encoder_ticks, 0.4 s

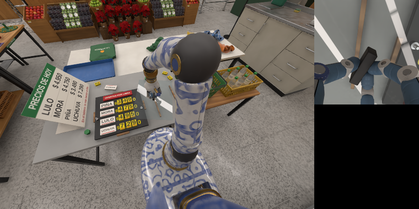R joints 5 13 10 118 -5 49 -60, 438 24 103, 0 -2 -100, 37 93 -2, 8, tips 0 -18 146, 7 5 143, -7 6 143. Torso joints 508. Base. Camera 7 130 670, 52 -17 -84, -30 -95 0
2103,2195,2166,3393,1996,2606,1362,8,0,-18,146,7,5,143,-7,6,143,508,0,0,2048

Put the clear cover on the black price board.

1986,2205,2163,3372,2000,2620,1740,0,0,6,132,4,-10,137,-3,-10,136,508,0,0,2048
